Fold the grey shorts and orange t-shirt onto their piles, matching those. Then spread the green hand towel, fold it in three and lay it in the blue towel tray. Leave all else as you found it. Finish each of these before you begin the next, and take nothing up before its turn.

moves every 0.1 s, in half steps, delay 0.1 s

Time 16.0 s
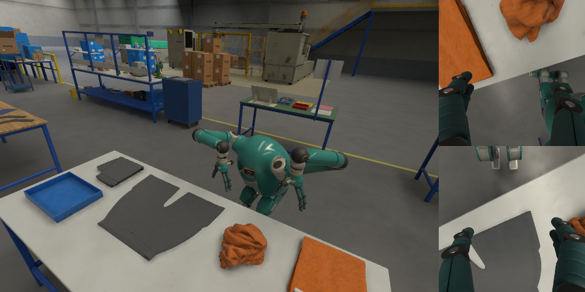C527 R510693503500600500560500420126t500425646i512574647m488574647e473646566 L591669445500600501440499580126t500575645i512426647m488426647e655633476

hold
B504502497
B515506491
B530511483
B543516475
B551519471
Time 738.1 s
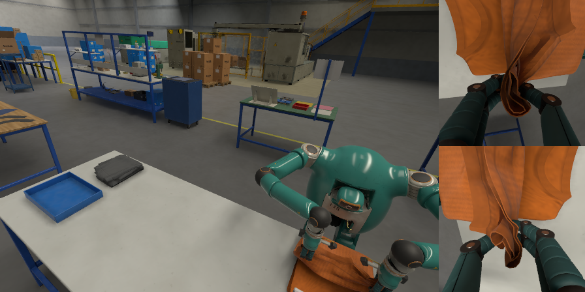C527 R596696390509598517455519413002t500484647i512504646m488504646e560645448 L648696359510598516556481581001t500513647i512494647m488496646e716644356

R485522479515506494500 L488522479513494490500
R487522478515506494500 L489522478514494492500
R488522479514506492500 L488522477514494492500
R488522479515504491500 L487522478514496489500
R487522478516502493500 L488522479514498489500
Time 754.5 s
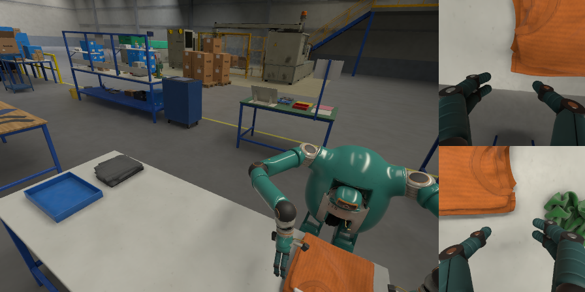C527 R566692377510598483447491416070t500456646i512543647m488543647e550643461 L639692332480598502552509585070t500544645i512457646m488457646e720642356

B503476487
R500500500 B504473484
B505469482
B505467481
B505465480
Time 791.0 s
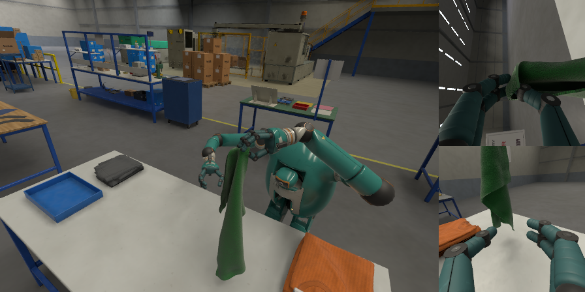C527 R499657450515517403401501485050t500466645i512533647m488533647e506663578 L523580395407514466513599505000t500504641i512491645m488493645e635610384

R501498501496490499500 L513500513500518500500
R503498503496490499500 L511502511500518500500
R504498501496490499500 L511500511500518500500e524502493
R504500501496490499500 L511500511500518500500
R504498501493490499500 L513500513500518500500
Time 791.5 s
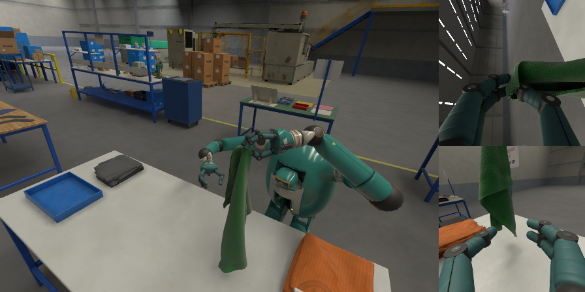C527 R500657450524513404403501476050t500466645i512533647m488533647e507670575 L526581399403514482514599502000t500504641i512491645m488493645e641612382

R504496501493490499500 L513498513500518500500
R504500501496490499500 L511502511500518500500
R504498501496490499500 L511500511500518500500
R504498501496490499500 L511502511500518500500
R504498501496490499500 L511500511500518500500
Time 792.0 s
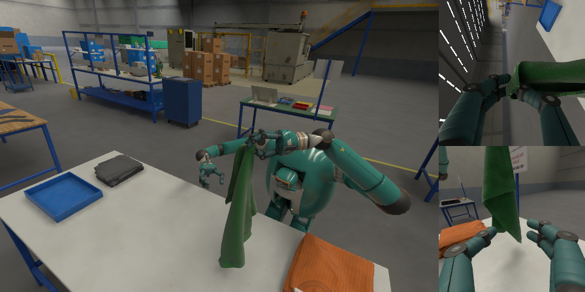C527 R501656451534508406406501466050t500466645i512533647m488533647e508676571 L529581403401514498514599500000t500504641i512491645m488493645e646614381

R504498501496490499500 L511500511500518500500
R504498501496492499500 L511502511500518500500
R504498501496490499500 L511502511500518500500
R504498501496490499500 L511500511500518500500
R504498501496490499500 L511500511500518500500
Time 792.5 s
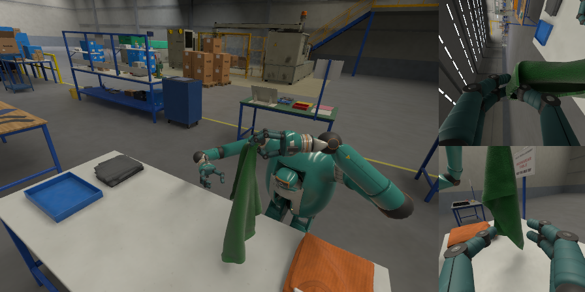C527 R502655451542503409409501458050t500466645i512533647m488533647e508679567 L532581406402514515514599498000t500504641i512491645m488493645e648618379

R504500501496490499500 L510502513500518500500
R504498501496490499500 L510502513500518500500e499510499
R507498501494490497500 L510502513500518500500
R507498501494490497500 L513500513500518500500
R506500500497490497500 L510504513500518500500
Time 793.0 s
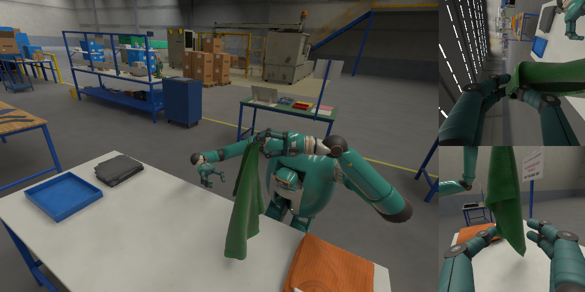C527 R504655452551498414414500449050t500466645i512533647m488533647e509682563 L536581410406514531513599496000t500504641i512491645m488493645e647621379

R506498500497490497500 L510500513500518500500
R507498501496488496500 L510500513500518500500
R507498501496488496500 L510500513500518500500
R507498501497490497500 L510502513500518500500
R507498501497490497500 L511502514500518500500
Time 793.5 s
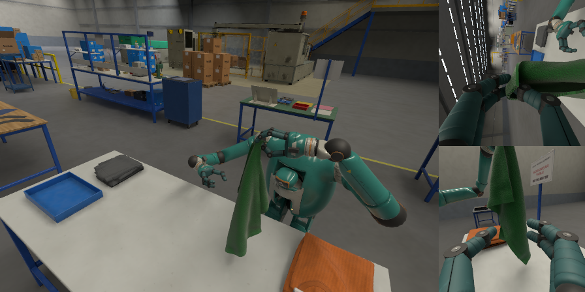C527 R506654452559494419419501441050t500466645i512533647m488533647e509684558 L539582414413514547512599493000t500504641i512491645m488493645e643626379

R510496501496490496500 L511502514500518500500
R508496500496490496500 L509502514500518500500
R508498500496488499500 L509502514500518500500
R508498500496488499500 L511500514500518500500
R510498501496490496500 L510500513500518500500
